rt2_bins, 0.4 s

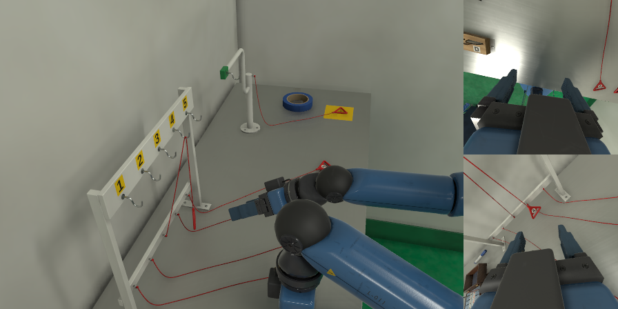R 673 -220 961, 86 -7 -50, -32 -84 -44, 70. L 530 57 982, 0 0 -100, 0 -100 0, 94. Camera 517 463 1610, 21 -79 -57, -98 -22 -5

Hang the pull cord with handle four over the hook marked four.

0 122 129 130 128 128 128 66 128 128 128 128 128 128 0
